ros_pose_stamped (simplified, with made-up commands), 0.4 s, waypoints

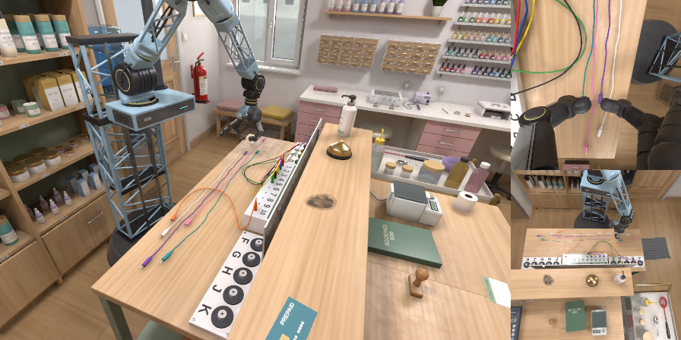R 469 276 105, -1 -11 -99, -96 -26 4, 14, tips 0 -20 158, 30 125 157, 0 17 160, -30 124 157. Camera 1168 -727 682, -46 72 -52, 83 56 4
pose: {position: {x: 0.4689, y: 0.2764, z: 0.1054}, orientation: {x: 0.793, y: -0.607, z: 0.028, w: 0.046}}
gripper: {position: 0.0139}
thumb: {thumb_x: 0.0000, thumb_y: -0.0197, thumb_z: 0.1578}
index: {index_x: 0.0303, index_y: 0.1248, index_z: 0.1566}
middle: {middle_x: 0.0000, middle_y: 0.0175, middle_z: 0.1602}
ring: {ring_x: -0.0303, ring_y: 0.1242, ring_z: 0.1574}

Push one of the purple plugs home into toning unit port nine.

pose: {position: {x: 0.4411, y: 0.3116, z: 0.0570}, orientation: {x: 0.781, y: -0.624, z: -0.015, w: 0.026}}
gripper: {position: 0.0136}
thumb: {thumb_x: 0.0000, thumb_y: -0.0200, thumb_z: 0.1577}
index: {index_x: 0.0303, index_y: 0.1243, index_z: 0.1563}
middle: {middle_x: 0.0000, middle_y: 0.0171, middle_z: 0.1598}
ring: {ring_x: -0.0303, ring_y: 0.1243, ring_z: 0.1572}
